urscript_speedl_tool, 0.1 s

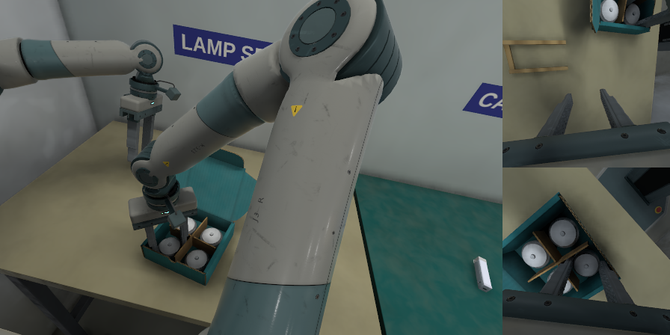R -129 558 349, 0 100 0, -91 1 -41, 56. L -260 455 569, -13 96 -24, -17 -25 -95, 59. Camera 585, 8 63 77, 99 -13 0

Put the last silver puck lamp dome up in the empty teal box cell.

speedl(in_tool([-0.002, 0.002, -0.004, 0.00, 0.00, 0.00]), a=5) # right
rq_move(113) # right
speedl(in_tool([0.135, 0.040, -0.001, 0.06, 0.00, 0.00]), a=5) # left
rq_move(137) # left
